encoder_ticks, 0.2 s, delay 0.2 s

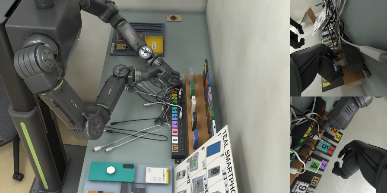R joints 24 7 -75 98 -62 -72 6, 484 55 140, 85 -51 -14, 53 83 17, 5, tips 15 27 91, 15 52 92, 5 36 62, -9 34 55, -18 33 50. L joints 20 50 -58 99 -66 -12 44, 537 174 50, 92 8 -39, -13 99 -11, 2, tips 12 -28 90, 15 -49 92, 6 -37 53, -9 -36 48, -19 -35 43. Torso joints 791. Base. Camera 492 -991 1109, -7 70 -71, 99 11 0
2323,2130,1194,3159,1341,1233,2113,5,15,27,91,15,52,92,5,36,62,-9,34,55,-18,33,50,2279,2618,1388,3180,1301,1915,2545,2,12,-28,90,15,-49,92,6,-37,53,-9,-36,48,-19,-35,43,791,0,0,2048

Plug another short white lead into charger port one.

2324,2129,1194,3157,1342,1233,2113,5,15,27,90,15,52,92,5,36,62,-9,34,55,-18,33,51,2244,2600,1433,3165,1241,1935,2586,0,19,-55,70,22,-24,69,6,-37,53,-8,-36,48,-18,-35,43,791,0,0,2048
